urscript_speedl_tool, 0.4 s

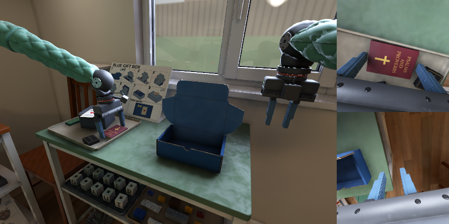R 312 189 411, 0 100 0, 92 1 -39, 32. L -233 335 617, 12 99 -6, -46 0 -89, 109. Base. Camera 1121, 1 37 93, 100 -2 0

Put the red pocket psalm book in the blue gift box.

speedl(in_tool([0.000, 0.000, 0.000, 0.00, 0.00, 0.00]), a=5) # right
rq_move(182) # right
speedl(in_tool([-0.001, -0.002, 0.008, 0.00, 0.00, 0.00]), a=5) # left
rq_move(56) # left
set_base([0.000, 0.000, 0.000])
